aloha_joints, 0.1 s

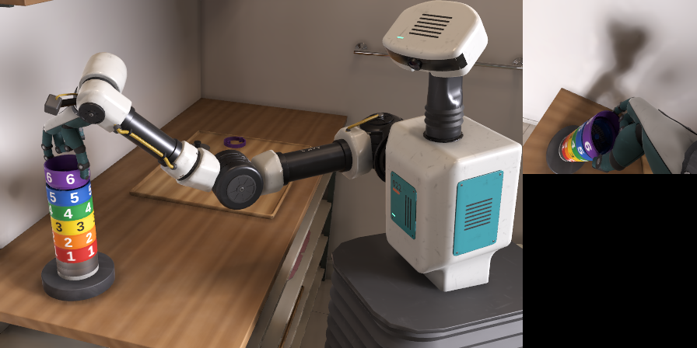R joints 85 -2 55 -30 -104 36, 687 -297 1070, 0 -2 -100, 65 -76 1, 53, tips 16 0 125, 15 92 126, 6 45 63, -10 43 56, -22 42 51. Torso joints 227. Base. Camera 679 793 1543, -31 -85 -42, -94 33 4
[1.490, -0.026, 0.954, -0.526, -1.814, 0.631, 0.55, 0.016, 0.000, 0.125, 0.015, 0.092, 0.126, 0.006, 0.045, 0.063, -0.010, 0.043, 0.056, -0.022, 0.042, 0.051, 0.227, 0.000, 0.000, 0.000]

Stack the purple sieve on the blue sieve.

[1.478, -0.026, 0.961, -0.526, -1.809, 0.634, 0.40, 0.017, 0.025, 0.124, 0.017, 0.068, 0.125, 0.006, 0.045, 0.063, -0.010, 0.043, 0.056, -0.021, 0.042, 0.051, 0.227, 0.000, 0.000, 0.000]
